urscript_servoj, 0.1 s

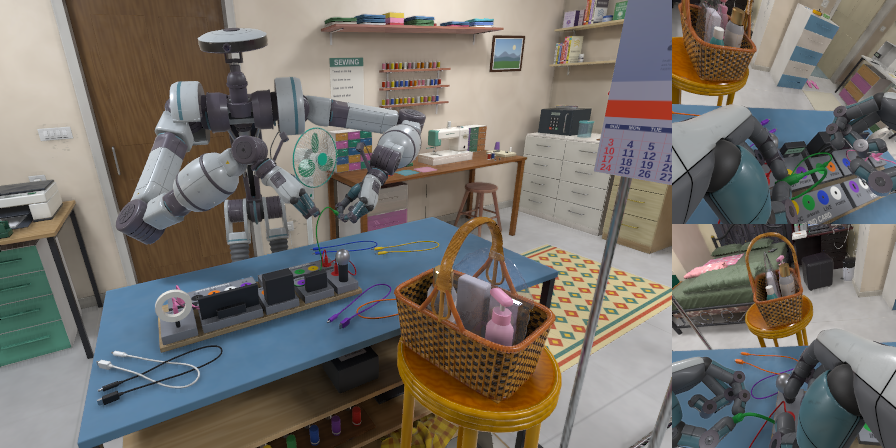R joints 65 18 -54 117 42 -81 82, 580 201 230, -23 60 -77, 97 14 -18, 9, tips 24 37 133, 26 79 135, 8 55 93. L joints 18 80 -15 123 92 -33 53, 555 276 193, -7 -80 -60, -97 -8 22, 0, tips 25 -45 133, 28 -69 136, 8 -56 79. Torso joints 519. Base. Camera 1617 83 576, -92 16 -35, 19 98 -4
servoj([1.1268, 0.3116, -0.9388, 2.0423, 0.7397, -1.4056, 1.4231]) # right
rq_move(235) # right
set_thumb([0.024, 0.037, 0.133]) # right
set_index([0.026, 0.079, 0.135]) # right
set_middle([0.008, 0.055, 0.093]) # right
servoj([0.3126, 1.3972, -0.2702, 2.1469, 1.6059, -0.5784, 0.9238]) # left
rq_move(255) # left
set_thumb([0.025, -0.045, 0.133]) # left
set_index([0.028, -0.069, 0.136]) # left
set_middle([0.008, -0.056, 0.079]) # left
set_torso([0.519])
set_base([0.000, 0.000, 0.0000])

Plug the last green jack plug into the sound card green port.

servoj([1.1069, 0.2523, -0.9722, 2.0697, 0.6206, -1.4461, 1.5739]) # right
set_thumb([0.024, 0.037, 0.134]) # right
set_index([0.026, 0.080, 0.136]) # right
servoj([0.3140, 1.3969, -0.2696, 2.1461, 1.6070, -0.5792, 0.9231]) # left
set_thumb([0.025, -0.050, 0.132]) # left
set_index([0.029, -0.062, 0.131]) # left
set_base([0.000, 0.000, -0.0003])
